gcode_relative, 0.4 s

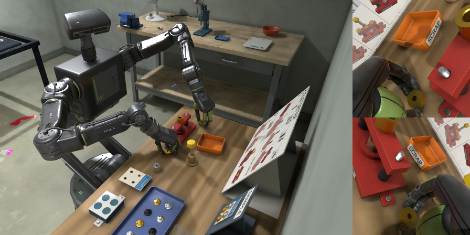R 526 -134 16, -1 0 -100, 76 64 -1, 25, tips 14 27 124, 24 66 125, 6 67 125, -10 43 56, -22 42 51. L 557 109 19, 1 2 -100, -91 41 0, 24, tips 14 -27 124, 24 -67 126, 6 -66 125, -10 -43 56, -22 -42 51. Base. Camera 970 -806 761, -42 70 -59, 86 51 0

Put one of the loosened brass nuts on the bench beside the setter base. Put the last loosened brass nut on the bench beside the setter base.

T1 G91 G1 X0.1 Y-0.1 Z56.8 A0.0 B0.0 C0.0 S37.6
T1 M100 (thumb) 0.9 -6.4 0.1
T1 M100 (index) -0.9 5.9 0.1
T1 M100 (middle) 0.0 5.3 0.2
T1 M100 (ring) 0.1 -1.9 5.4
T1 M100 (little) -0.3 -0.6 4.0
T2 G91 G1 X-1.4 Y0.0 Z54.6 A0.0 B0.0 C0.0 S44.5
T2 M100 (thumb) -0.1 10.9 0.3
T2 M100 (index) -0.8 -10.8 0.2
T2 M100 (middle) 0.0 -10.3 0.1
T2 M100 (ring) 0.2 0.0 3.5
T2 M100 (little) -0.3 1.5 3.6
